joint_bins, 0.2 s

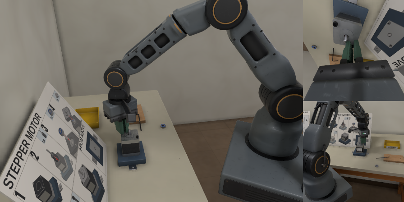R joints -19 33 97 0 50 -130, 513 157 100, 0 -1 -100, 51 86 -1, 7. Torso joints 519. Base. Camera 138 733 560, 37 -80 -47, -91 -42 -1

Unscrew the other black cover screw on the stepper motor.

129 128 128 130 128 39 0 128 128 128 128
